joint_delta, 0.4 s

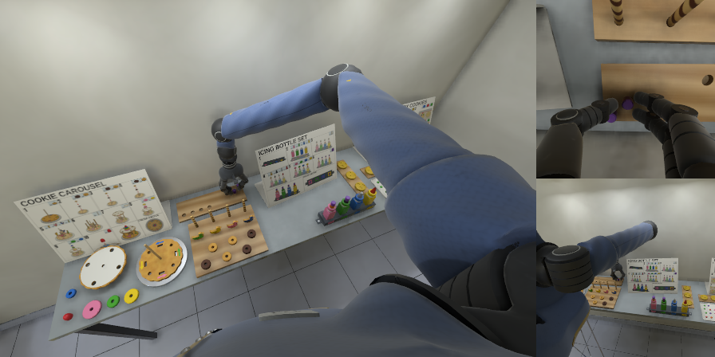R joints 84 17 -115 84 -62 -4 63, 789 -19 39, 0 0 -100, -7 100 0, 24, tips 0 -24 176, 15 23 178, -15 22 178. Torso joints 873. Base. Head -15 50. Camera 140 -17 884, 61 -17 -77, -26 -97 0

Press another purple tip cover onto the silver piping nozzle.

R497499499498502497499486t500507500i500492500m500492500 B500500500 E501500
